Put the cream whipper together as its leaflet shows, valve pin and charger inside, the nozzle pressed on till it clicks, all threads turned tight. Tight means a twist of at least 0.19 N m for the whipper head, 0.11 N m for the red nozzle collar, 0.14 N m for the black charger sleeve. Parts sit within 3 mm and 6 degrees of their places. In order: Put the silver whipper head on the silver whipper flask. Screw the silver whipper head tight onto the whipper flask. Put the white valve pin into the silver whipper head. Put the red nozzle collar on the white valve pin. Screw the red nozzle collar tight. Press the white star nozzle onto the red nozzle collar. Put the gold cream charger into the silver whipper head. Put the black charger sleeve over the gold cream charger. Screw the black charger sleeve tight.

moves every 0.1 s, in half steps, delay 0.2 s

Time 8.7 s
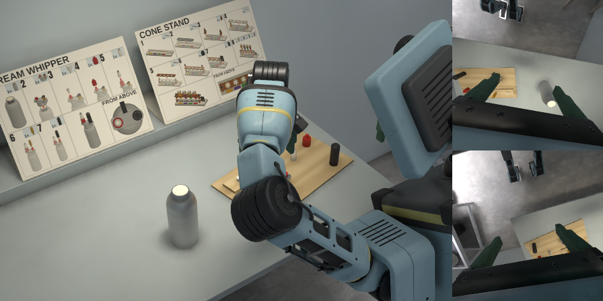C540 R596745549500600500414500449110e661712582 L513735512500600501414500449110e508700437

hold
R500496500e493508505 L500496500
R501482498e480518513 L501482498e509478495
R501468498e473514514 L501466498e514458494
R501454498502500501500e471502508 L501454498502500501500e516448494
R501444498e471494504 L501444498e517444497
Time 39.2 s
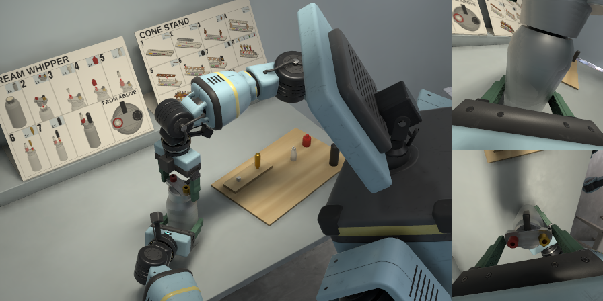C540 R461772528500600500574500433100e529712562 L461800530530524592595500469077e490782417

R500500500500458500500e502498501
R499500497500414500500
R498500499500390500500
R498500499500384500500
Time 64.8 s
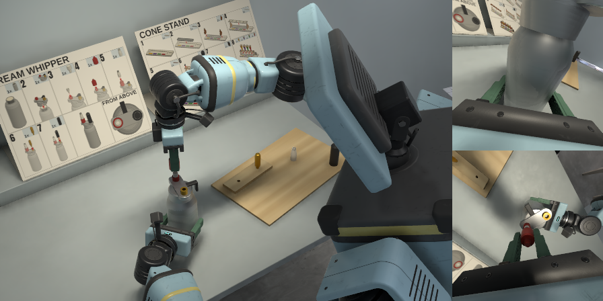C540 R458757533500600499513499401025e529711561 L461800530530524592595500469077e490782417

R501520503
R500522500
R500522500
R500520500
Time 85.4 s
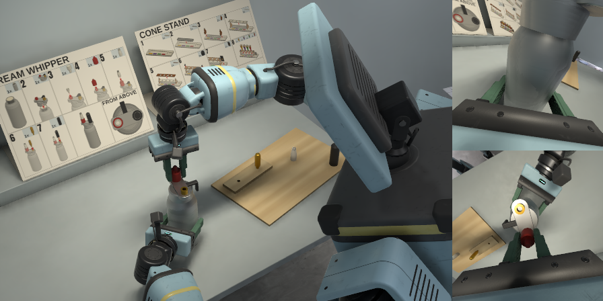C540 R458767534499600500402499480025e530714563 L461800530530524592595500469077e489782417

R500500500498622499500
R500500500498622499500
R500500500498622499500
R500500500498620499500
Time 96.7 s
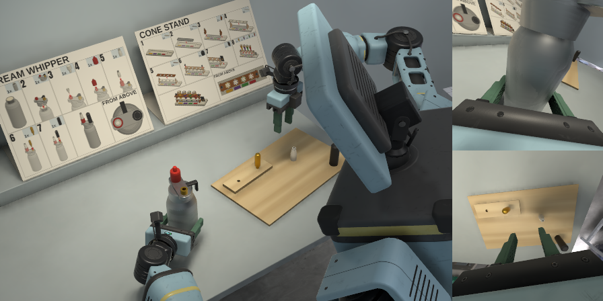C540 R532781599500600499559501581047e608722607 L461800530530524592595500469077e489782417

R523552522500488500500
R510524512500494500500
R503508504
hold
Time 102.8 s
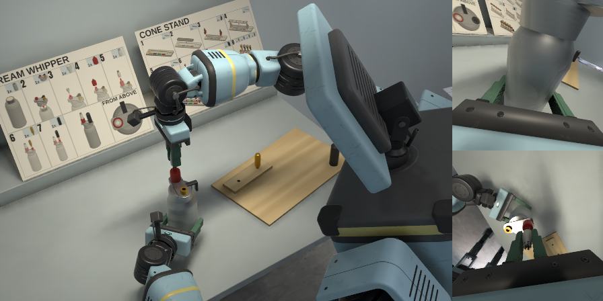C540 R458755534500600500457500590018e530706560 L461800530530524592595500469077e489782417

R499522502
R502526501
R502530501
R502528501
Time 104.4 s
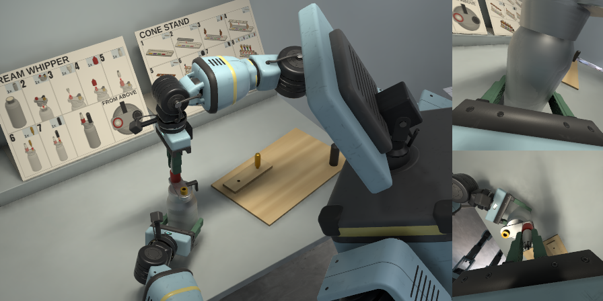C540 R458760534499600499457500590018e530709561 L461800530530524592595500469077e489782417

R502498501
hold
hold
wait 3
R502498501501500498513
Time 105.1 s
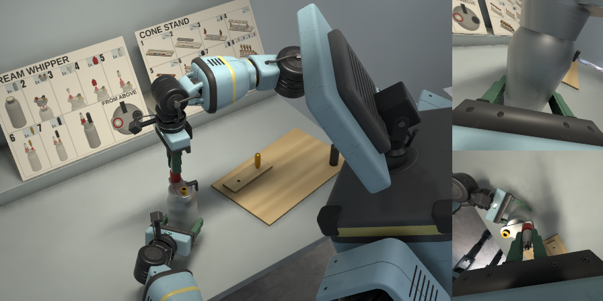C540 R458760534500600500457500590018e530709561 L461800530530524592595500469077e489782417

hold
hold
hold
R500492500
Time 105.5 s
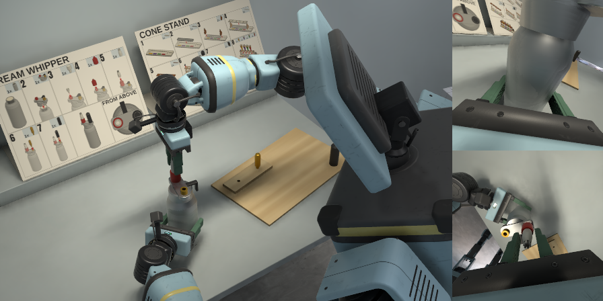C540 R458760534500600500457500590031e530708561 L461800530530524592595500469077e489782417

R500478500
R505456503
R511436510502502501500
R529446532502508501503
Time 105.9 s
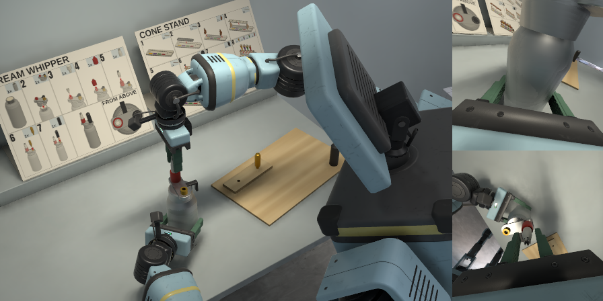C540 R458756534500600500457500590031e530707560 L461800530530524592595500469077e489782417

R554480562500514500500
R572520584500520500504e570498599
R578542587500526500500e575506597
R574554581498530499500
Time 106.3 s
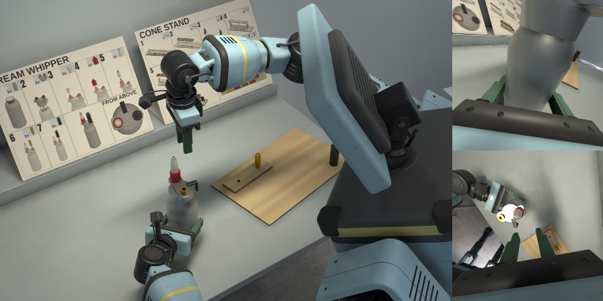C540 R467749543500600501463499593036e536702567 L461800530530524592595500469077e489782417

R570564576498530499500
R568568575500528500504
R568570575501526498500
R566570574498526499500
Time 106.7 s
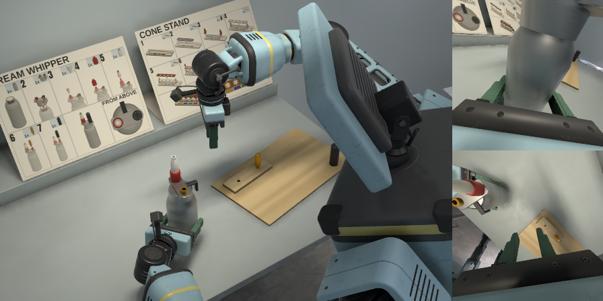C540 R483761560499600500484500599040e552706587 L461800530530524592595500469077e490781417

R564570574498526499500e571532546
R566570574500528500505e570530539
R567570573501532498500e573528533
R562566570500530500500
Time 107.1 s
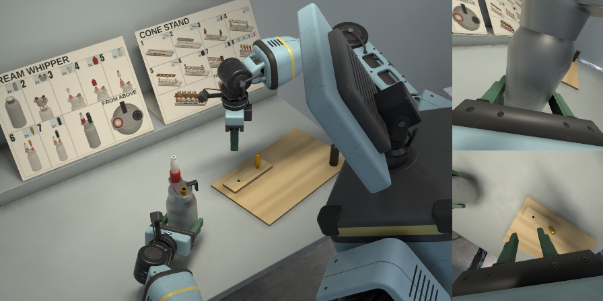C540 R499778578500600500506500600045e572715600 L461800530530524592595500469077e489782417

R553564559500522500500
R543556545500512500500
R527538531500506500500
R514524518
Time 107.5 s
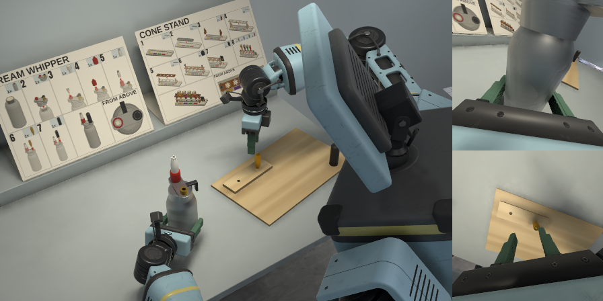C540 R510790589500600500522500597045e582720604 L461800530530524592595500469077e489781417

R505510507500502500500
hold
hold
hold
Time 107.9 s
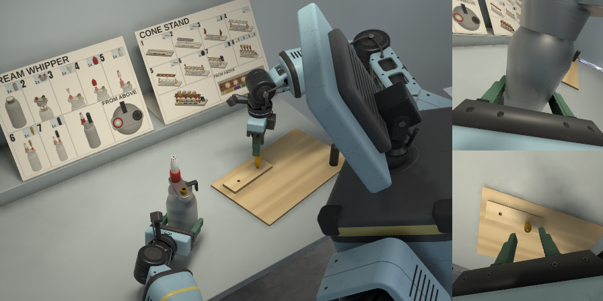C540 R513794593500600500525500597045e586722605 L461800530530524592595500469077e489781417

hold
hold
hold
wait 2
R500514500
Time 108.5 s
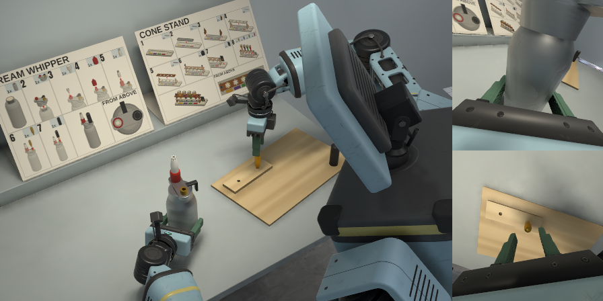C540 R513794593500600500525500597045e586722605 L461800530530524592595500469077e489782417

R500528500500500500491
R500544500
R497550501500500500487
R500546500
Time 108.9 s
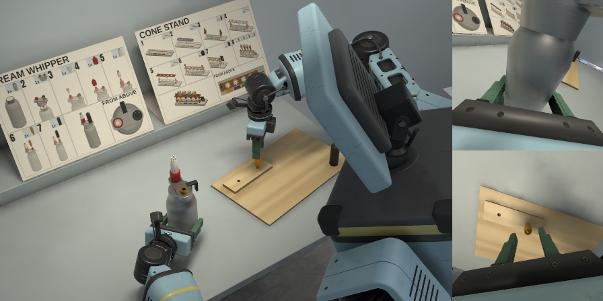C540 R512798593500600500524500597037e586723605 L461800530530524592595500469077e489782417

R500534500
R500518500
R500506500
hold
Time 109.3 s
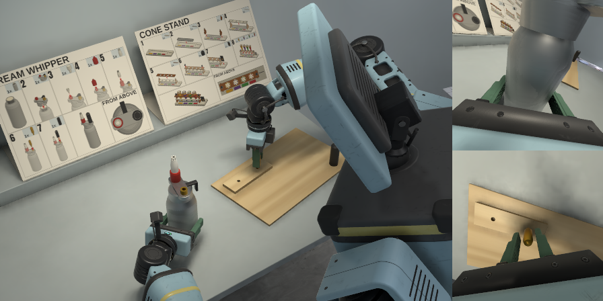C540 R512807593500600500524500597031e584727605 L461800530530524592595500469077e489782417

hold
R500500500500500500469
hold
hold
hold
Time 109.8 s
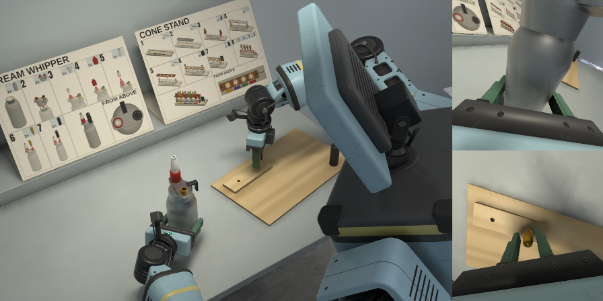C540 R512807593500600500524500597030e584727605 L461800530530524592595500469077e489782417

hold
hold
R500492500
R500476500
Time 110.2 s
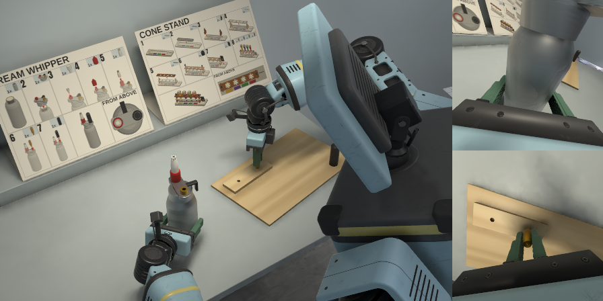C540 R512807593500600500524500597016e584727605 L461800530530524592595500469077e489782417

R493456488500498500500e496478498
R482442469500492500500e485470495
R465434448500484500500
R453430428500478500500
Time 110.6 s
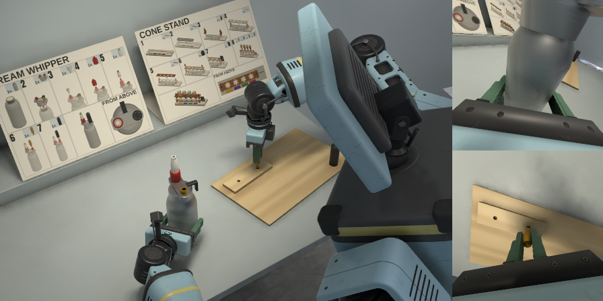C540 R511801591500600500523500597016e583723605 L461800530530524592595500469077e490781417

R445430416501476498500
R445432413501476498500
R442432414500476500500e429464463
R444430415499476502500e428458456
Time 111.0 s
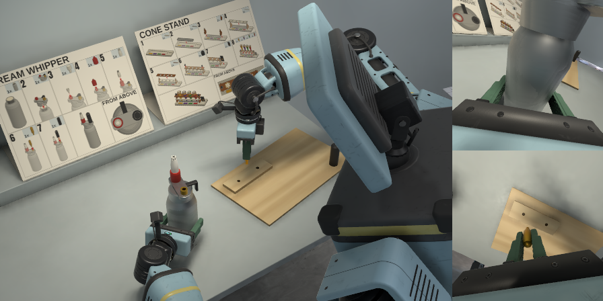C540 R502788578500600500510500600016e574719602 L461800530530524592595500469077e490781417

R445430413499474502500
R445432413500474500500
R443432412500472500500
R441434411500468500500
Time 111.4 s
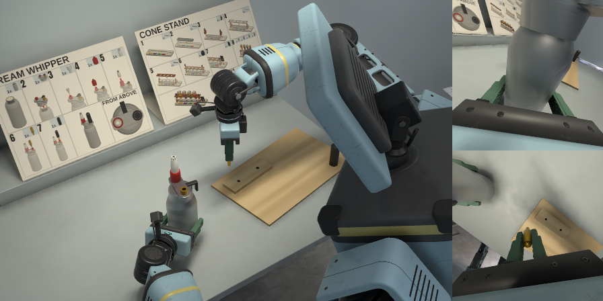C540 R490773560500600500491500600016e559711593 L461800530530524592595500469077e489782417

R441440411500468500500
R440444408500474500500
R441454411499480502500
R445466417499484502500
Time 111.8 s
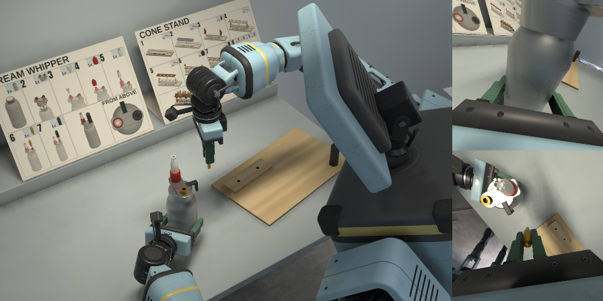C540 R475757538500600500467500594016e540704574 L461800530530524592595500469077e489782417

R459486438500488500500
R477510464
R490518484499498502500
R497512496
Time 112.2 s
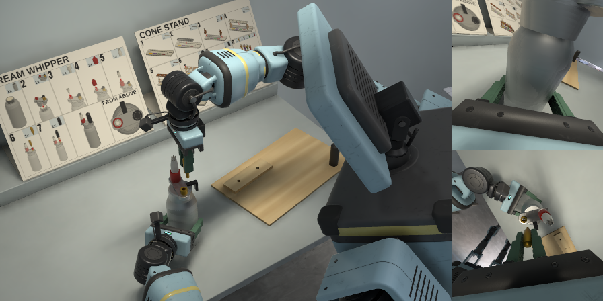C540 R466751524500600500457500590016e532703561 L461800530530524592595500469077e489781417

hold
hold
hold
hold
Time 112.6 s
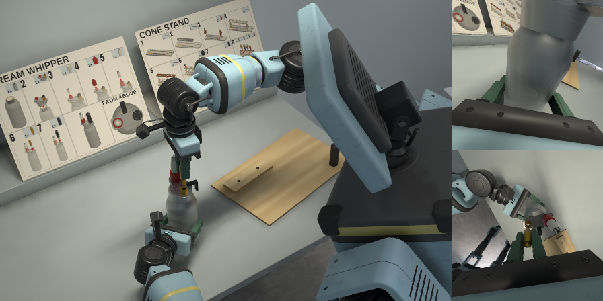C540 R464754522500600500457500590016e531704560 L461800530530524592595500469077e489782417

hold
hold
hold
hold
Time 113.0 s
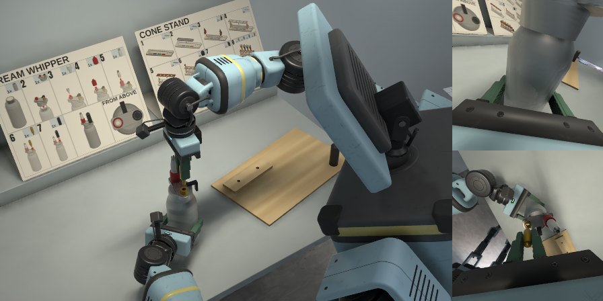C540 R464754522500600500457500590016e531704560 L461800530530524592595500469077e490782417

R499508502
R499516502e499502502
R499518502e499502502
R500516500e496502498
R500518500
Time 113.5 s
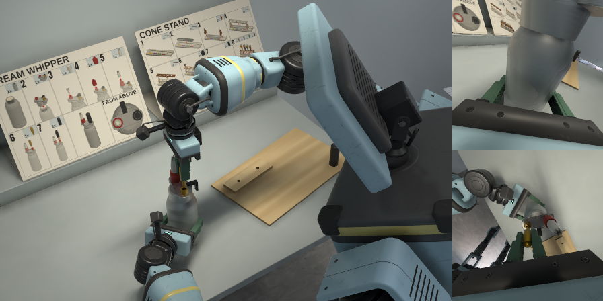C540 R464756522500600500457500590016e531705560 L461800530530524592595500469077e490782417

R500516500
R500516500
R500516500
R500510500
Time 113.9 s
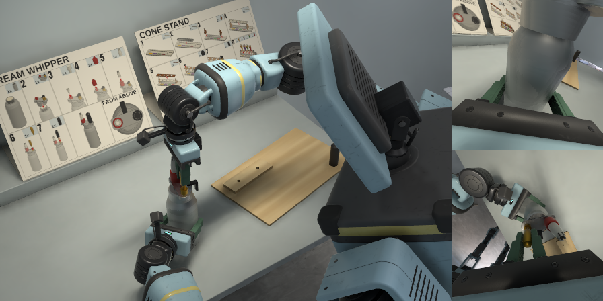C540 R464759522499600500456500590016e531706560 L461800530530524592595500469077e490782417

hold
hold
R500500500
hold
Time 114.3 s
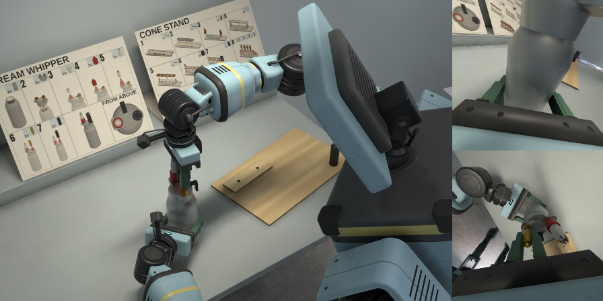C540 R464761522500600500457500590016e530707561 L461800530530524592595500469077e489782417

hold
hold
hold
hold
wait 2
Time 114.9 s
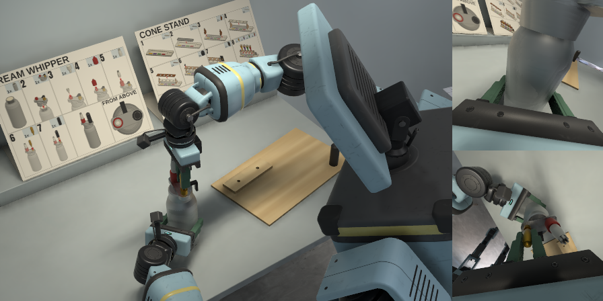C540 R464761522500600500457500590016e530707561 L461800530530524592595500469077e489781417

R500500500500500500513
hold
hold
hold
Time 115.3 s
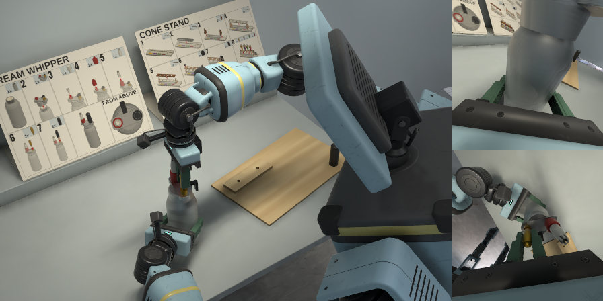C540 R464761522500600500457500590025e530707561 L461800530530524592595500469077e489781417

hold
R500488500
R500468500
R502432501
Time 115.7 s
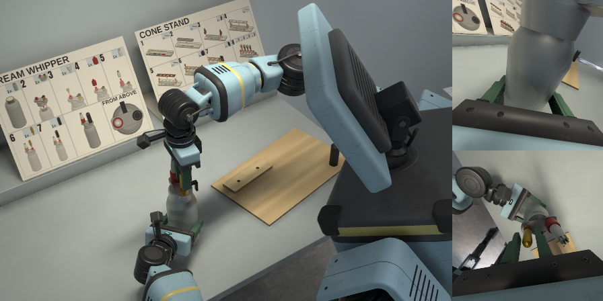C540 R464761522500600500457500590029e530707561 L461800530530524592595500469077e489782417

R504398502500500500503
R530402521500496500500
R571436555501490498500
R602474583501488498500
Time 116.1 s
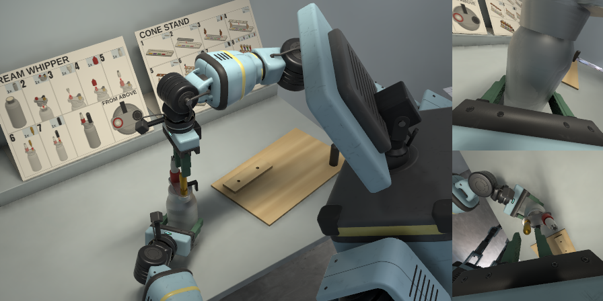C540 R464748522499600500457500590032e531701559 L461800530530524592595500469077e489781417

R615498592500488500505
R616518590500486500500e603508608
R616530590501484498503
R615540589501482498500
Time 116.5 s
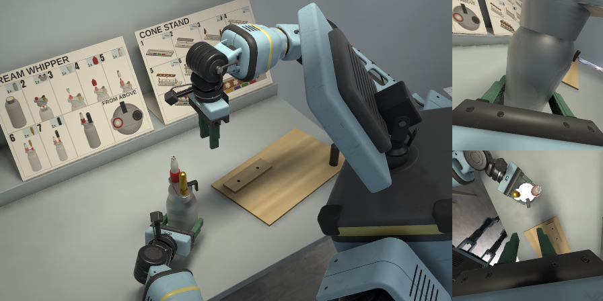C540 R483739536499600500450500586037e546697577 L461800530530524592595500469077e489781417

R613548588501482498503
R611554587501484498500
R612558586501484498503e629548554
R610556585500484500500
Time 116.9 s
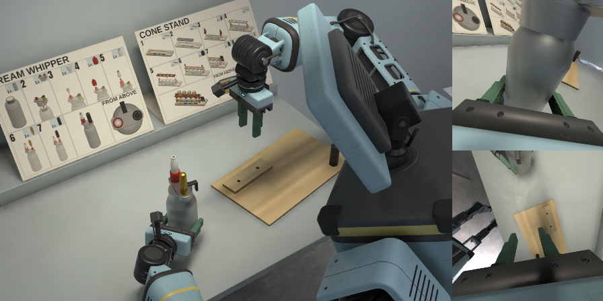C540 R507747555499600501439499579043e571703597 L461800530530524592595500469077e489782417

R610554585500484500503
R608556584501486498500
R608558584501484498503
R605566582501484498500
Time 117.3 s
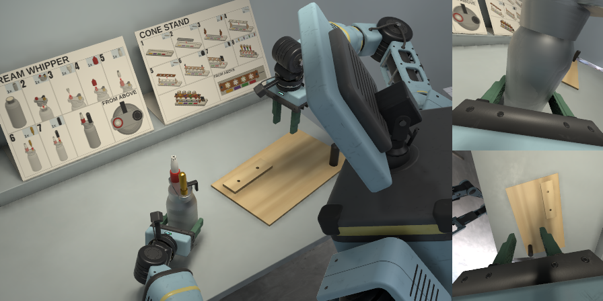C540 R531759573499600500430499572049e600715606 L461800530530524592595500469077e490781417

R598576577501484498500
R587586569501484498500
R574592558501486498503e587536462
R554582544501490498500e560526469
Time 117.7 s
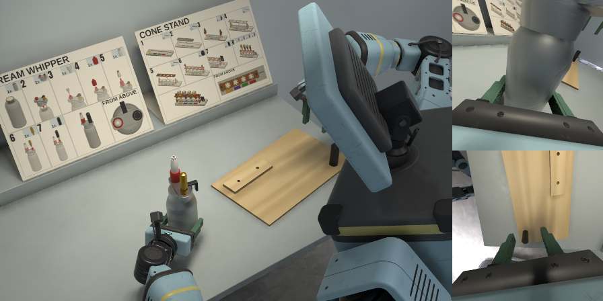C540 R554773590499600500422499563052e629728603 L461800530530524592595500469077e490781417

R533562527500494500500e536518480
R515534514502496501500
R507516504
R502502501
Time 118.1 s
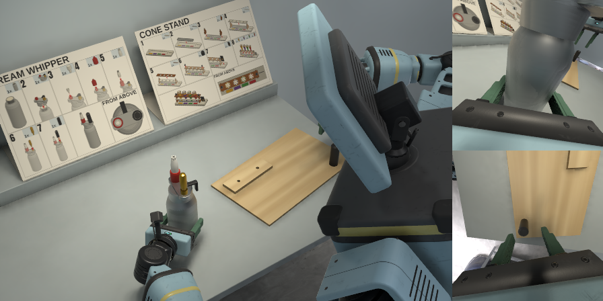C540 R566790600500600500418500557055e643734596 L461800530530524592595500469077e489782417

hold
hold
hold
hold
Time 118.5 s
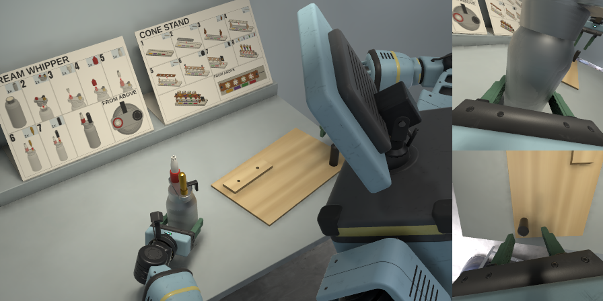C540 R567792600500600501417500556055e644734596 L461800530530524592595500469077e489782417

hold
hold
R506514496500500500497
R512530493500500500489
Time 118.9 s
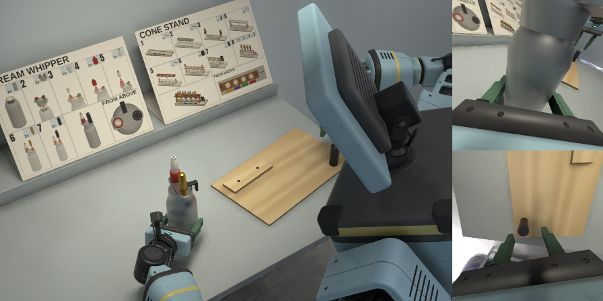C540 R567792600500600501417500556055e644734596 L461800530530524592595500469077e489782417

R512548493
R507558495498498499495
R503554499
R500542500499500502500
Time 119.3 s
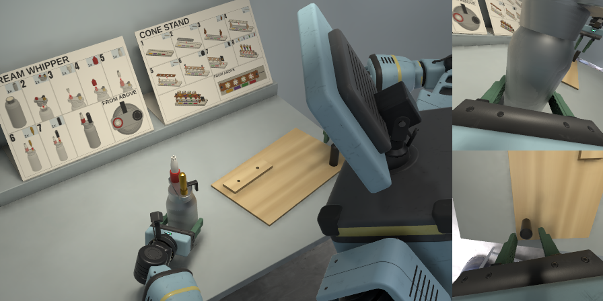C540 R569798599500600501417500556044e645734595 L461800530530524592595500469077e489782417

R500524500
hold
hold
hold
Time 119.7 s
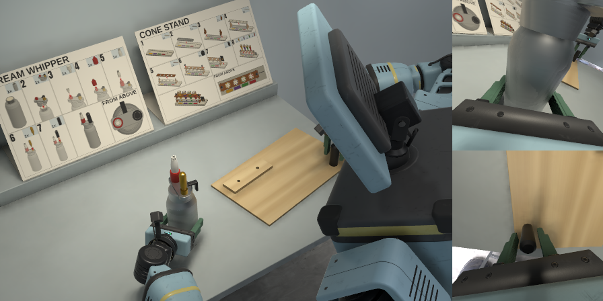C540 R569807599500600500417500555039e644733596 L461800530530524592595500469077e489782417

R500500500500500500461
hold
hold
hold
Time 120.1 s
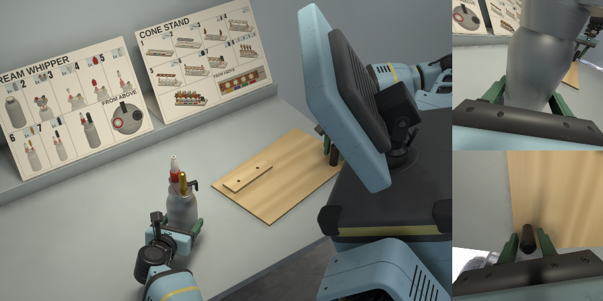C540 R569807599500600500417500555034e644733596 L461800530530524592595500469077e489782417

R500490500
R500474500
R488456492500492500500e497502501
R468444475500478500500e473500514
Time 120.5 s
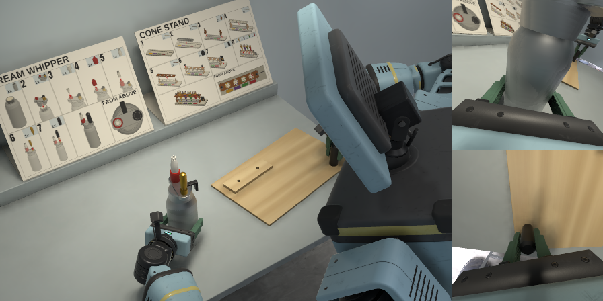C540 R569806599500600500417500555026e644733596 L461800530530524592595500469077e489782417

R441440456501462498500
R421438439501448498500
R409438431500438500500
R408440428500436500500
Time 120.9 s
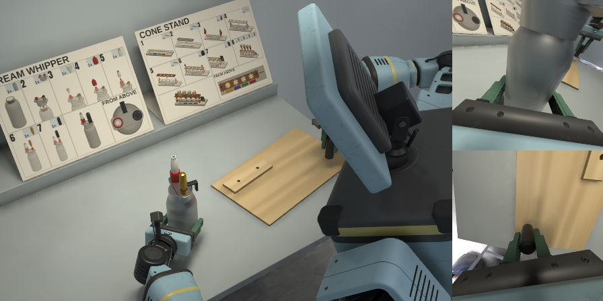C540 R560794592500600500407500538026e633731601 L461800530530524592595500469077e489782417

R408440428500438500500e376456526
R405440429500438500500e372446516
R407440430500438500500
R408442428500438500500
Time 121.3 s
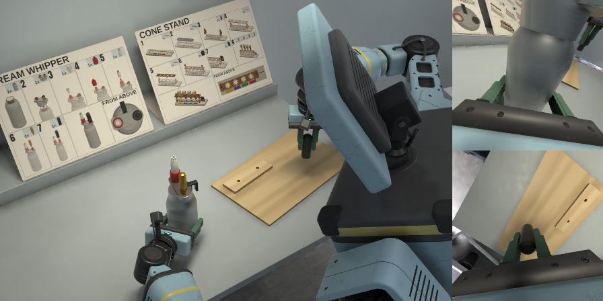C540 R543782579500600500400500497026e614725606 L461800530530524592595500469077e489782417

R407440430500438500500
R407440430500438500500
R407440430500438500500
R407440430499438502500e395460451
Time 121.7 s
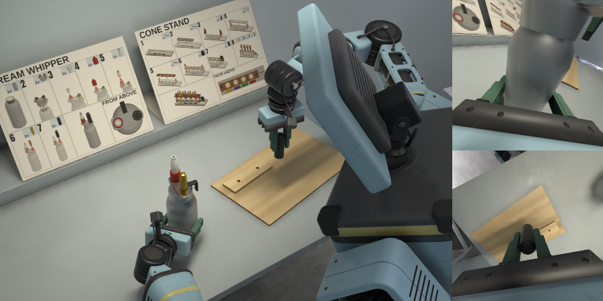C540 R522769564501600501412501452026e587714605 L461800530530524592595500469077e489782417

R407440430499436502500e401460443
R407440430499436502500e405466436
R411444432500428500500e411476432
R417450437502418501500e419482429
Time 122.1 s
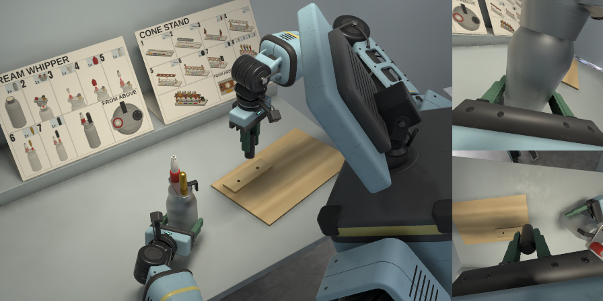C540 R502756550500600500443500418026e564706594 L461800530530524592595500469077e489782417

R419454438501422503500e425486426
R415454436499442502500e429484417
R415462436500460500500
R417472437502468501500
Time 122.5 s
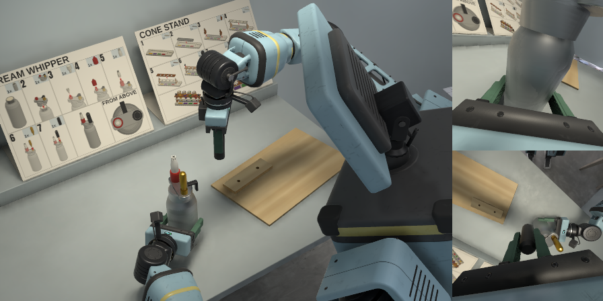C540 R483745536500600500495500400026e545702579 L461800530530524592595500469077e489782417

R431490449501474503500
R459510471501482503500
R482518491
R496512500500498500500
